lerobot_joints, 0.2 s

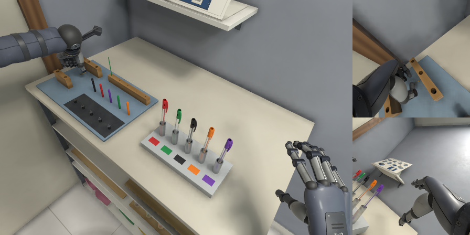R joints 12 61 -40 94 27 38 29, 542 -253 180, 68 60 -42, 31 29 91, 96, tips 15 -12 123, 21 106 124, 4 106 125, -13 107 122, -28 104 102. L joints 33 45 -32 67 15 -77 94, 578 543 31, 12 -2 -99, -15 -99 0, 7, tips 18 -31 107, 18 -63 108, 6 -43 74, -10 -41 66, -21 -39 60. Torso joints 816. Base. Camera 214 -182 553, 58 38 -72, 61 -79 8
{"right_j1.pos": 11.7, "right_j2.pos": 61.1, "right_j3.pos": -40.1, "right_j4.pos": 93.6, "right_j5.pos": 27.1, "right_j6.pos": 38.3, "right_j7.pos": 28.5, "right_grip.pos": 100, "right_thumb_x.pos": 15.0, "right_thumb_y.pos": -12.1, "right_thumb_z.pos": 123.1, "right_index_x.pos": 21.1, "right_index_y.pos": 105.7, "right_index_z.pos": 124.2, "right_middle_x.pos": 4.0, "right_middle_y.pos": 106.4, "right_middle_z.pos": 125.3, "right_ring_x.pos": -12.5, "right_ring_y.pos": 106.7, "right_ring_z.pos": 121.6, "right_little_x.pos": -28.2, "right_little_y.pos": 104.4, "right_little_z.pos": 102.2, "left_j1.pos": 33.1, "left_j2.pos": 44.9, "left_j3.pos": -31.6, "left_j4.pos": 66.9, "left_j5.pos": 15.3, "left_j6.pos": -77.4, "left_j7.pos": 93.6, "left_grip.pos": 7, "left_thumb_x.pos": 17.6, "left_thumb_y.pos": -31.4, "left_thumb_z.pos": 106.6, "left_index_x.pos": 17.7, "left_index_y.pos": -62.8, "left_index_z.pos": 108.2, "left_middle_x.pos": 6.1, "left_middle_y.pos": -43.2, "left_middle_z.pos": 73.7, "left_ring_x.pos": -10.2, "left_ring_y.pos": -40.7, "left_ring_z.pos": 66.1, "left_little_x.pos": -21.2, "left_little_y.pos": -39.1, "left_little_z.pos": 59.8, "t1.pos": 815.9, "forward.pos": 0.0, "left.pos": 0.0, "turn_left.pos": 0.0}

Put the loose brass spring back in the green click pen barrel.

{"right_j1.pos": 11.7, "right_j2.pos": 61.1, "right_j3.pos": -40.1, "right_j4.pos": 93.6, "right_j5.pos": 27.1, "right_j6.pos": 38.2, "right_j7.pos": 28.5, "right_grip.pos": 100, "right_thumb_x.pos": 14.9, "right_thumb_y.pos": -12.0, "right_thumb_z.pos": 123.1, "right_index_x.pos": 21.1, "right_index_y.pos": 105.6, "right_index_z.pos": 124.3, "right_middle_x.pos": 3.9, "right_middle_y.pos": 106.3, "right_middle_z.pos": 125.3, "right_ring_x.pos": -12.6, "right_ring_y.pos": 106.7, "right_ring_z.pos": 121.6, "right_little_x.pos": -28.2, "right_little_y.pos": 104.3, "right_little_z.pos": 102.2, "left_j1.pos": 33.0, "left_j2.pos": 44.8, "left_j3.pos": -31.7, "left_j4.pos": 66.8, "left_j5.pos": 15.1, "left_j6.pos": -77.2, "left_j7.pos": 93.7, "left_grip.pos": 7, "left_thumb_x.pos": 17.5, "left_thumb_y.pos": -31.5, "left_thumb_z.pos": 106.6, "left_index_x.pos": 17.6, "left_index_y.pos": -62.5, "left_index_z.pos": 108.1, "left_middle_x.pos": 5.8, "left_middle_y.pos": -43.6, "left_middle_z.pos": 73.9, "left_ring_x.pos": -10.2, "left_ring_y.pos": -40.6, "left_ring_z.pos": 66.1, "left_little_x.pos": -20.8, "left_little_y.pos": -39.2, "left_little_z.pos": 59.9, "t1.pos": 815.9, "forward.pos": 0.1, "left.pos": 0.0, "turn_left.pos": 0.0}
